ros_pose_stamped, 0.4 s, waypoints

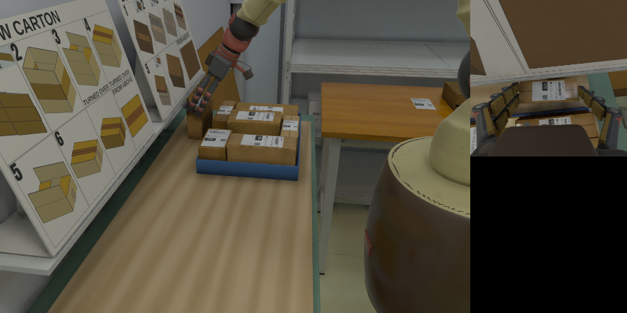R 641 -451 100, 49 -6 -87, -12 -99 0, 122. Camera 409 708 542, 10 -88 -47, -99 -10 -1
pose: {position: {x: 0.6414, y: -0.4512, z: 0.1001}, orientation: {x: 0.965, y: -0.058, z: 0.255, w: 0.014}}
gripper: {position: 0.1216}

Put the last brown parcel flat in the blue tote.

pose: {position: {x: 0.5751, y: -0.4016, z: 0.2318}, orientation: {x: 0.942, y: -0.154, z: 0.297, w: 0.002}}
gripper: {position: 0.1075}
